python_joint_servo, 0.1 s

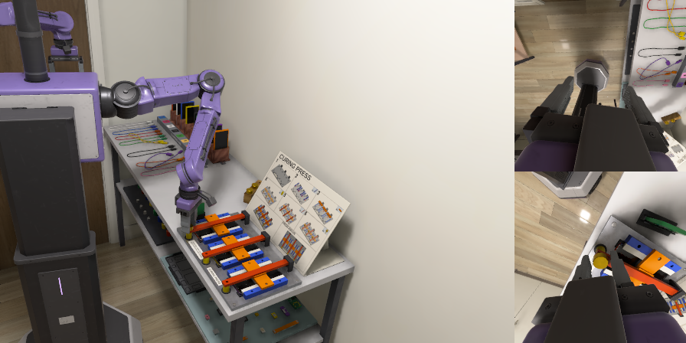R joints 131 75 -91 130 126 -63 113, -136 -419 52, 0 1 -100, 80 -60 0, 38. L joints 142 -13 38 67 12 -90 67, 515 -46 374, 0 0 -100, 0 -100 0, 94. Torso joints 829. Base. Camera -1299 -196 923, 82 -32 -48, -32 -94 9
right.servo_j([2.286, 1.306, -1.588, 2.269, 2.199, -1.106, 1.978])
right.gripper.move(0.038)
left.servo_j([2.481, -0.220, 0.655, 1.177, 0.216, -1.570, 1.175])
left.gripper.move(0.094)
torso.move(0.829)
base.move(0.000, 0.000, 0.000)

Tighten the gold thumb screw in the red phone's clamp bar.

right.servo_j([2.216, 1.303, -1.524, 2.271, 2.214, -1.118, 1.316])
